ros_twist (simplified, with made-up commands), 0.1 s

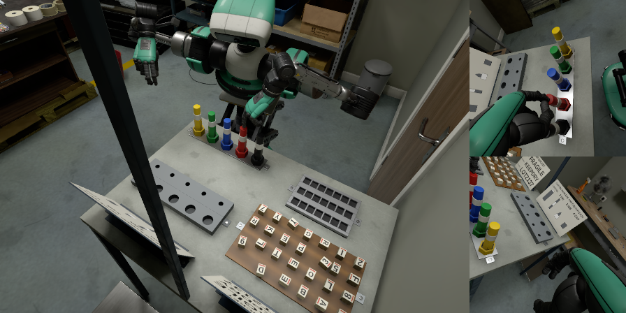R 389 -242 1062, 0 0 -100, 91 42 0, 42, tips 15 18 125, 23 75 126, 6 75 125, -10 41 66, -21 39 59. L 410 202 1033, -17 28 -94, -47 82 33, 0, tips 33 -78 94, 30 -109 122, 5 -40 64, -10 -38 59, -22 -38 54. Base. Camera 1084 399 1639, -61 -26 -75, -43 90 3

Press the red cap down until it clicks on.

right_twist: {linear: {x: 0.000, y: 0.000, z: 0.000}, angular: {x: 0.00, y: 0.00, z: 0.00}}
right_gripper: {position: 0.042}
right_thumb: {thumb_x: 0.000, thumb_y: 0.000, thumb_z: 0.000}
right_index: {index_x: 0.000, index_y: 0.000, index_z: 0.000}
right_middle: {middle_x: 0.000, middle_y: 0.000, middle_z: 0.000}
right_ring: {ring_x: 0.000, ring_y: 0.000, ring_z: 0.000}
right_little: {little_x: 0.000, little_y: 0.000, little_z: 0.000}
left_twist: {linear: {x: 0.015, y: 0.104, z: 0.036}, angular: {x: 0.01, y: -0.02, z: 0.01}}
left_gripper: {position: 0.000}
left_thumb: {thumb_x: 0.000, thumb_y: 0.000, thumb_z: 0.000}
left_index: {index_x: 0.000, index_y: 0.000, index_z: 0.000}
left_middle: {middle_x: 0.000, middle_y: 0.000, middle_z: 0.000}
left_ring: {ring_x: 0.000, ring_y: 0.000, ring_z: 0.000}
left_little: {little_x: 0.000, little_y: 0.000, little_z: 0.000}
cmd_vel: {linear: {x: 0.000, y: 0.000}, angular: {z: 0.00}}
